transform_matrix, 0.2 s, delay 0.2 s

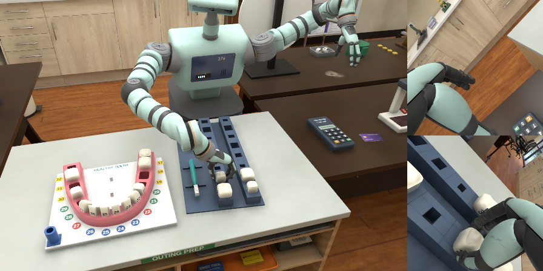R 651 -120 52, 0 0 -100, 11 99 0, 26, tips 13 19 104, 18 57 106, 4 58 105. L 417 415 292, 0 0 -100, -100 0 0, 81, tips 13 10 103, 18 -89 104, 3 -90 105. Base. Camera 1347 -363 733, -79 21 -58, 26 97 0
right matrix: -0.994 0.108 -0.003 0.651 0.108 0.994 0.002 -0.120 0.003 0.002 -1.000 0.052; gripper: 0.026; thumb: 0.013 0.019 0.104; index: 0.018 0.057 0.106; middle: 0.004 0.058 0.105
left matrix: 0.000 -1.000 -0.002 0.417 -1.000 0.000 0.000 0.415 0.000 0.002 -1.000 0.292; gripper: 0.081; thumb: 0.013 0.010 0.103; index: 0.018 -0.089 0.104; middle: 0.003 -0.090 0.105
base: 0.000 0.000 0.000

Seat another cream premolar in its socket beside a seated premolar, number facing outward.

right matrix: -0.996 0.090 -0.002 0.649 0.090 0.996 0.002 -0.120 0.002 0.002 -1.000 0.106; gripper: 0.011; thumb: 0.015 0.041 0.098; index: 0.017 0.041 0.101; middle: 0.004 0.051 0.103
left matrix: 0.000 -1.000 -0.002 0.417 -1.000 0.000 -0.001 0.415 0.001 0.002 -1.000 0.293
